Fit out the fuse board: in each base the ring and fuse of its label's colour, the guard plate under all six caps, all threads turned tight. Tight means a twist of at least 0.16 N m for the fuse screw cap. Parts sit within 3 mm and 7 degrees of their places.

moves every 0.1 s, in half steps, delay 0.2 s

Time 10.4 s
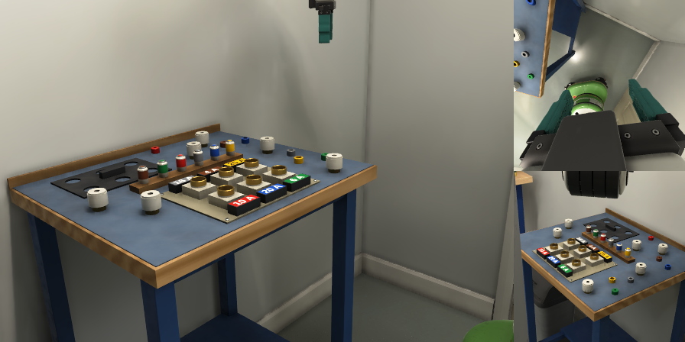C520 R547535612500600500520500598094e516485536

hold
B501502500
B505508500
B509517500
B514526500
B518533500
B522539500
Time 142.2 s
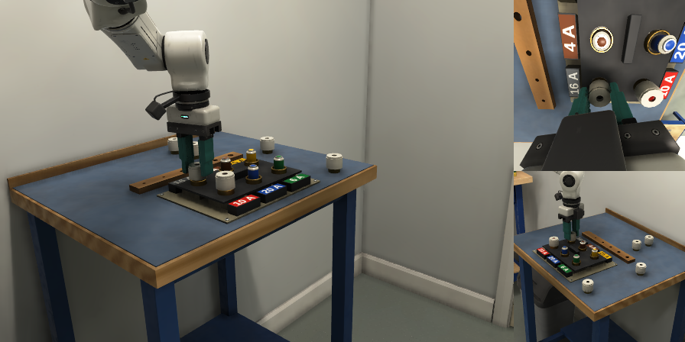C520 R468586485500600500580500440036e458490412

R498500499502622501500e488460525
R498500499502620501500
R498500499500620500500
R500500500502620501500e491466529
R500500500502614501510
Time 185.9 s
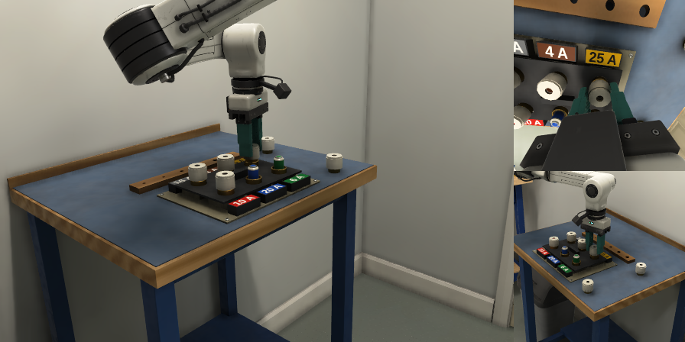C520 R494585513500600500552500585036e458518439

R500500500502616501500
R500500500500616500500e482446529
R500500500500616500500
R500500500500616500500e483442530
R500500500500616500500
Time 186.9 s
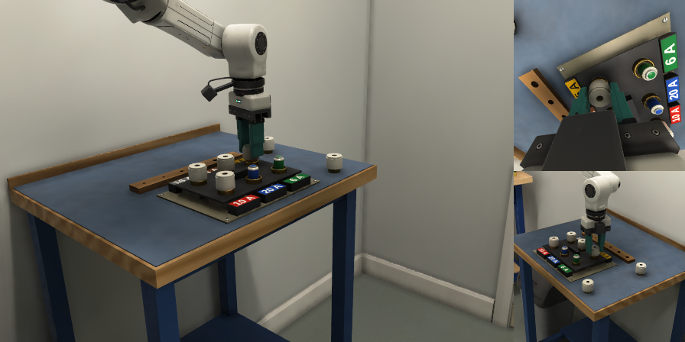C520 R494585513500600500535500406036e449487456

R500500500502616501500
R500500500502618501500
R500500500502618501500e506462535
R499500502502616501500
R499500502500616500500e507462536
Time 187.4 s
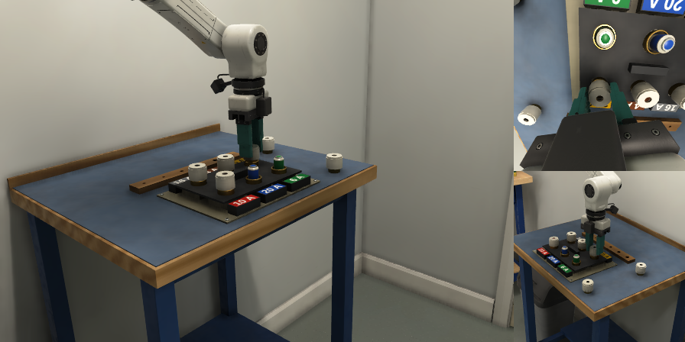C520 R494585513500600500435500424036e450476465

R499500502500608500510
R500500500500570500507
hold
hold
R500500500500500500500
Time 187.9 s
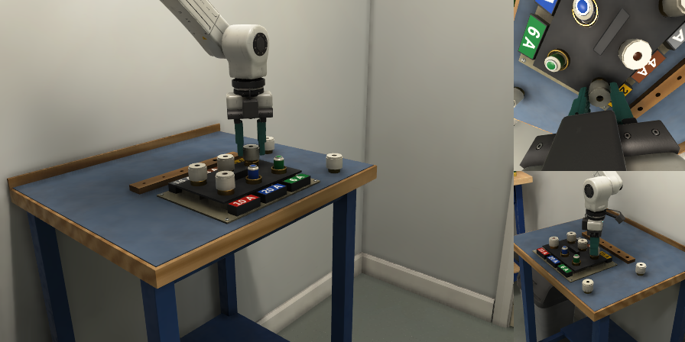C520 R494585513500600499400500496036e451470471

hold
R500500500500492500500
R500500500500450500500e490540460
R500498500500406500500
R500498500500382500500
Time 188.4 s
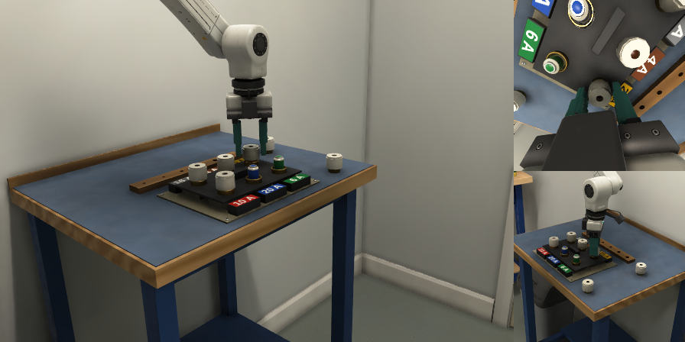C520 R494585513500600499400500496043e451470471

R502498501502378501500
R500500500502378501500e499542465
R500500500500378500500
R500500500500376500500e503544470
R501502498500376500500
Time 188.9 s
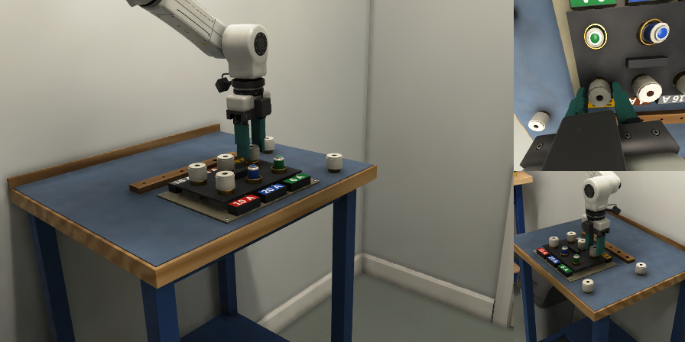C520 R494585513500600500449500414043e449484458

R500500500500378500500
R500500500500378500500e509548471
R500500500500378500500
R502500501500378500500
R502500501500378500500e517558470
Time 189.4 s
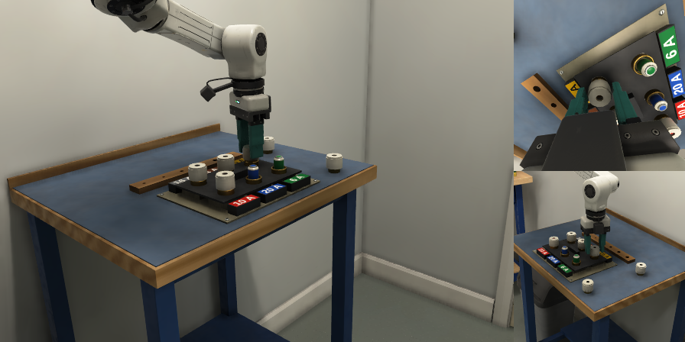C520 R494585513500600500556500417043e450496449

R500498500498378499500
R500498500498376499500
R500500500500378500500e526558473
R500500500500382500500
R500500500500386500500e523544483
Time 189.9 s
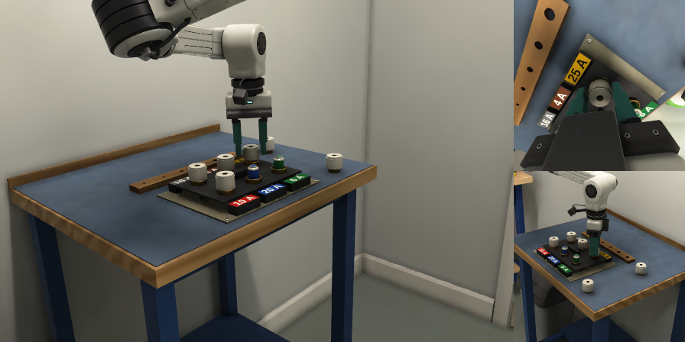C520 R494585513501600500597500525043e457515440

R500500500500384500500
R500500500499382502500e533552486
R500500500500378500500
R500500500500378500500e546564487
R500500500500378500500
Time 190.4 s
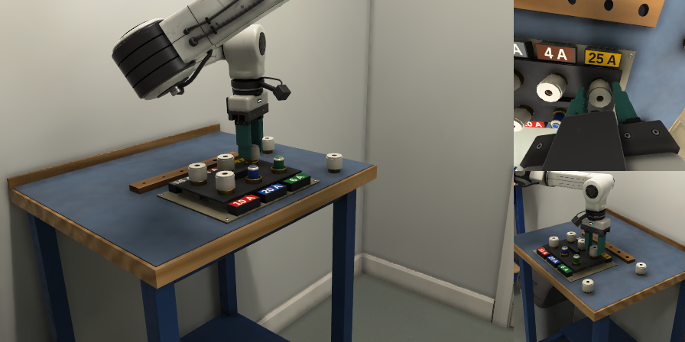C520 R494585513500600500524500597043e466529435

R502500501500378500500
R503498499500378500500e563566498
R500500500500382500482
R500500500500418500500
R500500500500464500500
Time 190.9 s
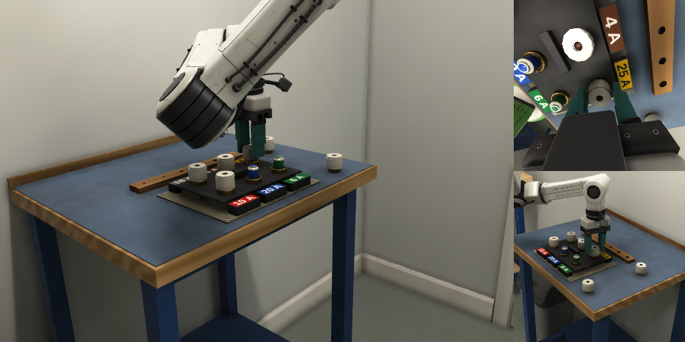C520 R494585513500600500431500572043e478544433

hold
hold
hold
hold
hold
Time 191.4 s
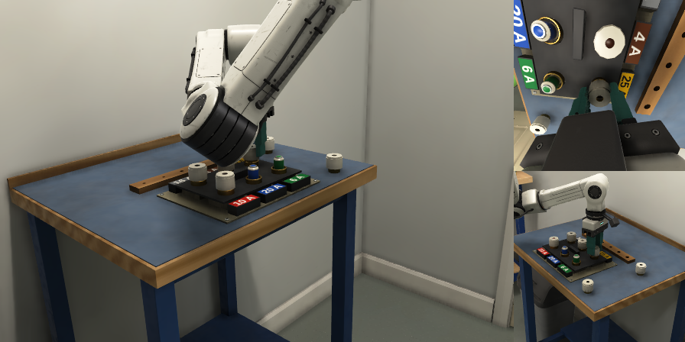C520 R494585513500600500409500542035e485550433

R500498500499548502500e463468500
R500500500499596502500
R500500500500618500500e430430502
R500500500500620500500
R500500500500620500500
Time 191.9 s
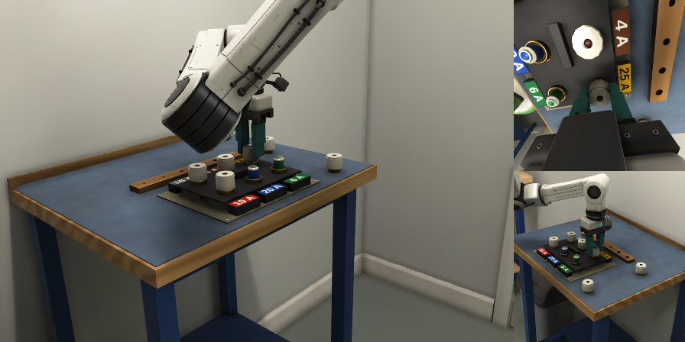C520 R494585513500600500435500576035e478544433

R500500500499620502500e445430513
R500500500502620501500
R500500500500620500500
R500500500500618500500e457432524
R500500500500618500500
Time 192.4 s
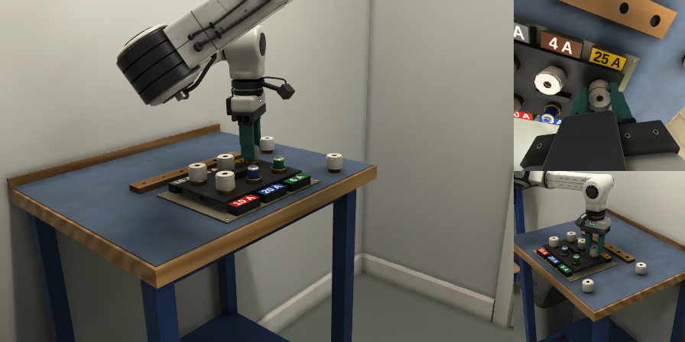C520 R494586513500600500538500593035e464527436

R500500500502618501500
R500500500502618501500e474438527
R500500500500620500500
R500500500499620502500
R500500500499618502500e482444533
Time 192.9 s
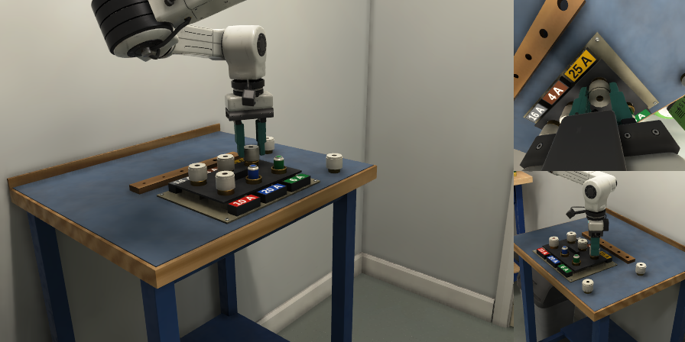C520 R494586513501600500599499510034e455510442

R500500500500618500500
R500500500502618501500e489448535
R500500500502618501500
R500500500502618501500
R500500500502618501500e496450539
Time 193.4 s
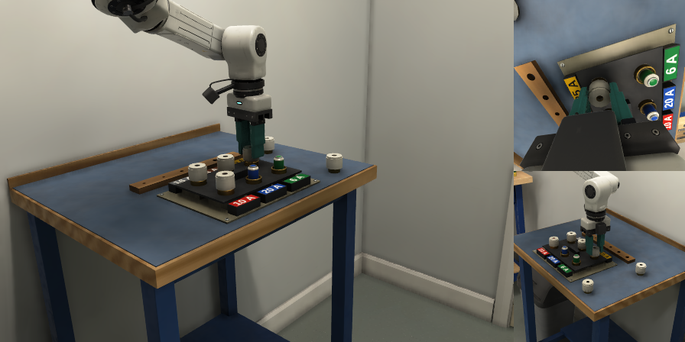C520 R494586513501600500556500417034e450496450

R500500500502620501500
R500500500502620501500
R500500500502618501500
R500500500500618500500e503460536
R500500500500618500500
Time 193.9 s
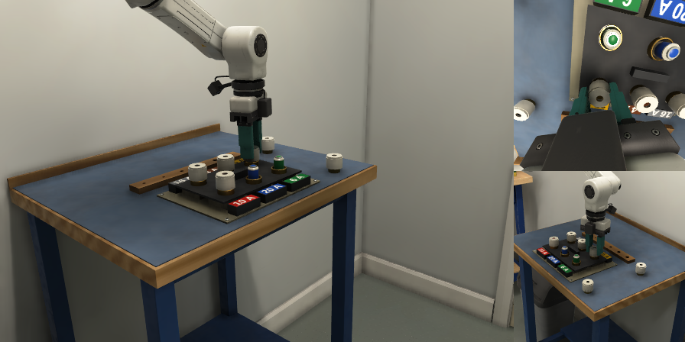C520 R494586513500600500453500412034e449483459

R500500500500610500510e506462535
R500498500500570500509
R500498500500528500500
hold
hold
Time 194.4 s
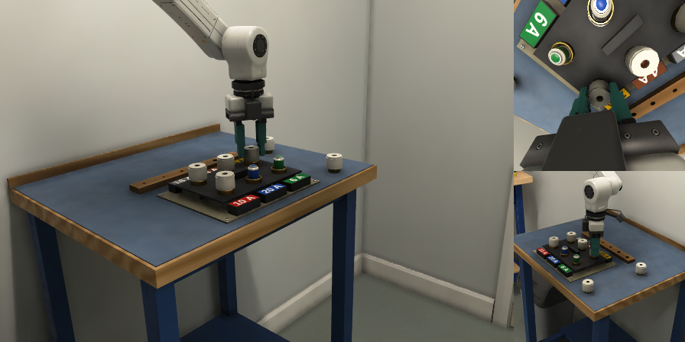C520 R494586513500600500402500478034e450474468

hold
R500500500500492500500
R500500500500454500500
R500500500500414500500
R500500500500392500500e494532469
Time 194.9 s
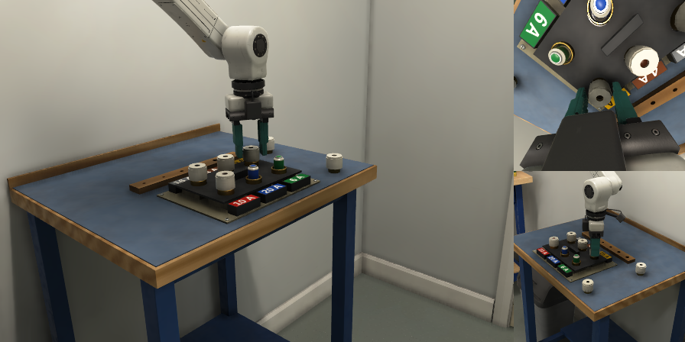C520 R494586513500600500406500465043e450475466

R500500500500388500500
R500500500500388500500
R500500500500390500500
R500500500499390502500e499536472
R502500501499388502500
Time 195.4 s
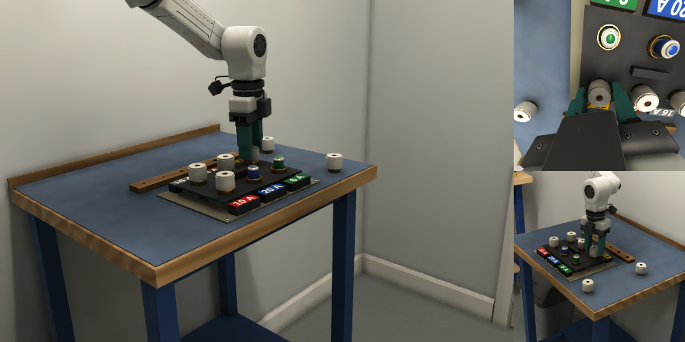C520 R494586513500600500469500405043e449483459

R502500501500388500500
R500498500500390500500e507546467
R500498500500390500500
R500500500500388500500e511546472
R500500500500388500500
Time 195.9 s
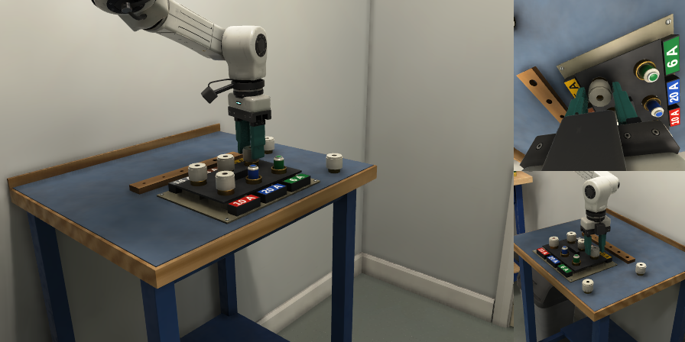C520 R494586513500600500564500423043e450495451

R500500500500390500500
R501500498500390500500e517550473
R501500498500396500482
R500500500500434500500
R500500500500474500500
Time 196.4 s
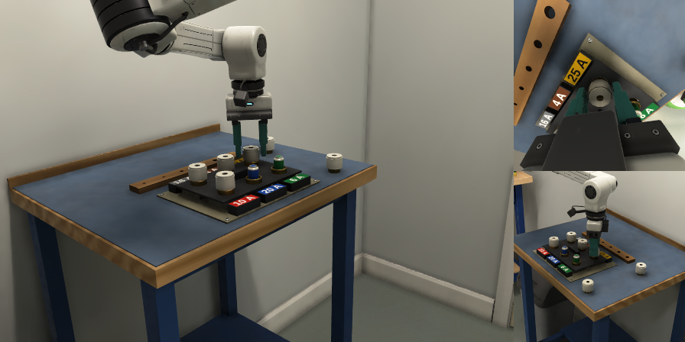C520 R494586513500600500599500514043e454508443

hold
hold
hold
R500500500500508500500
R500500500500544500500
